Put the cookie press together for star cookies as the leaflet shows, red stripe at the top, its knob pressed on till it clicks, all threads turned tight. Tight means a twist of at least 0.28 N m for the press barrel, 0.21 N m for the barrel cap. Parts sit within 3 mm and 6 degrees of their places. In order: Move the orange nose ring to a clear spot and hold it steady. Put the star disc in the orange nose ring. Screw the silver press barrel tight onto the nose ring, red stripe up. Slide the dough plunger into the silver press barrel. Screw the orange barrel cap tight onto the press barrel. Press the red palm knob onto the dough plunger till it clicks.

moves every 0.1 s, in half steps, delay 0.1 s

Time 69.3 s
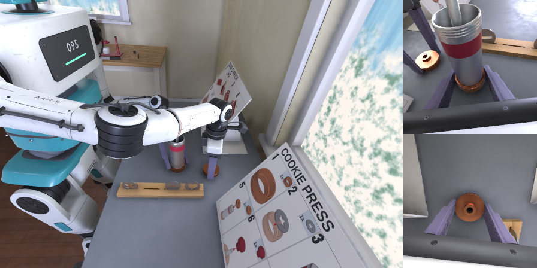C538 R516644371500600500490500400062e465559318 L485642372535557426410500457061e392622445

R496410500500468500500
R494400500500460502500
R490394501500456502500
R482394501500456500500
R472398504500458500500
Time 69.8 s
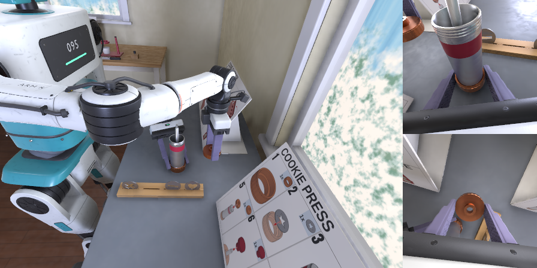C538 R514617371501600501525500403062e466547313 L485642372535557426410500457061e392622445

R464402504498458502500
R450410505498456502500
R435422510500456502500
R417442512500458500500
R408462510500458500500
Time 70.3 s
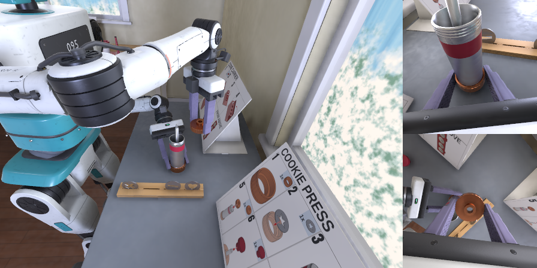C538 R500593373501600501562500422062e464534307 L485642372535557426410500457061e392622445

R418490509500462502500
R436512508500470504500
R464514506500484502500
R488506503500494502500
hold
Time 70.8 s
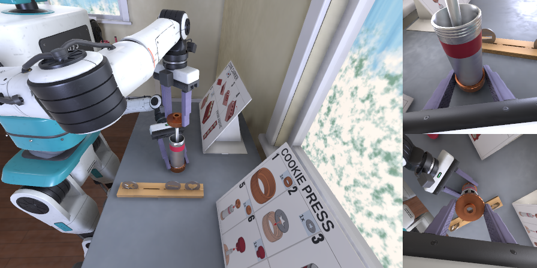C538 R484591375501600501581500441062e463533302 L485642372535558426410500457061e392622445

hold
R500510500
R500520502
R500526502
R500530500
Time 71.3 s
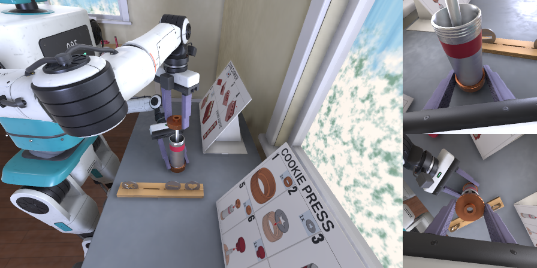C538 R484595375500600501581500441062e463535303 L485642372535558426410500457061e392622445

R500534500e500506496
R500536500e500506496
R500538500e502518500
R500540500
R500534500
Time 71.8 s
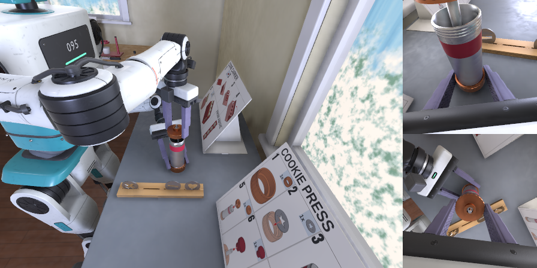C538 R484604375500600501581500441062e464537302 L485642372535557426410500457061e392622445

R502526500
R500518500
R500512500
hold
R500504500500500500500
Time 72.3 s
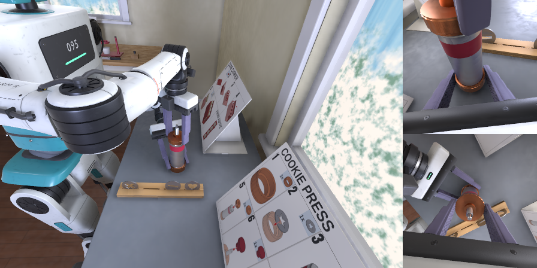C538 R484610375500600501581500441062e464541302 L485642372535557426410500457061e392622445

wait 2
R500504502500528500500
R500504502500560500500
R500504502500582500500
R500504502500596500500
R500504502500602500500
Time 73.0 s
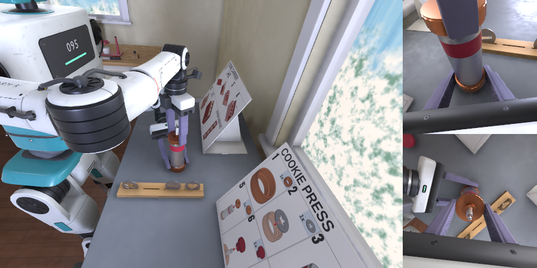C538 R484610375501600500553500415062e464541302 L485642372535557426410500457061e392622445

R500504502502602500500
R500504502502602500500
R500504502502604500500
R500504502502604500500e500494502
R500504502502602500500
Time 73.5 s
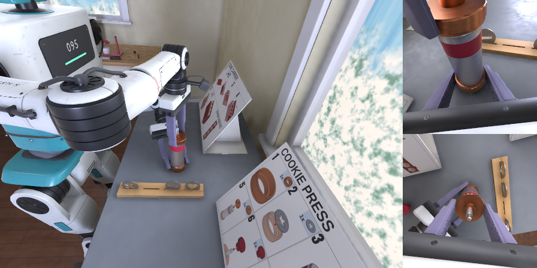C538 R484610375501600499460500408062e464540303 L485642372535557426410500457061e392622445

R502504502502602502500
R502504502502604502500
R502504502502604500500
R500504502502604500500
R502504502502604500500
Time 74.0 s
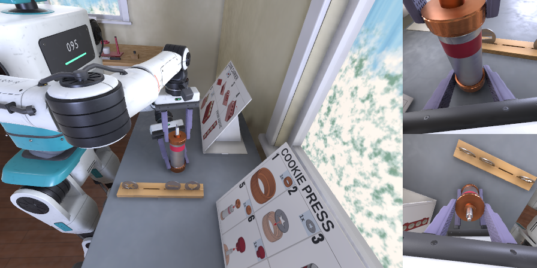C538 R484610375500600499402500481062e464539303 L485642372535557426410500457061e392622445

R502504502500604500500
R502504502500604500500e500492504
R502504500502604500500
R502504500502602500500
R502504500502602500500
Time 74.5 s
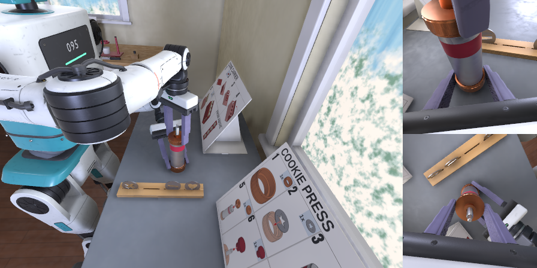C538 R484610375500600499429501570062e464538303 L485642372535558426410499457061e392622445

R500504502502604500500
R500504502502604500500
R502504502502604502500
R502504502502604502500e498490496
R502504502502604500500
